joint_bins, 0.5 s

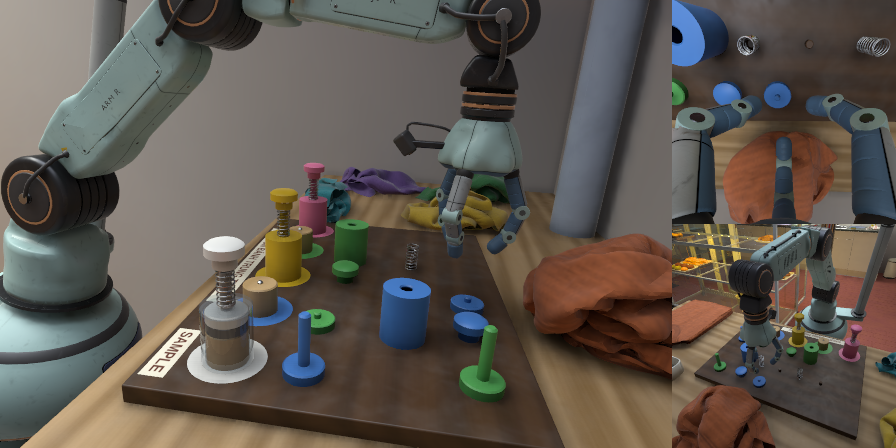R joints 17 28 60 4 82 -68, 551 -159 111, -1 1 -100, 63 77 0, 49, tips 0 -33 147, 28 17 147, -29 16 147. Torso joints 146. Base. Camera 368 -687 297, 3 95 -31, 100 -2 4

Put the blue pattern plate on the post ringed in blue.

130 136 140 129 107 126 89 128 128 128 128 128 128 128 128 128 128 128 128 128
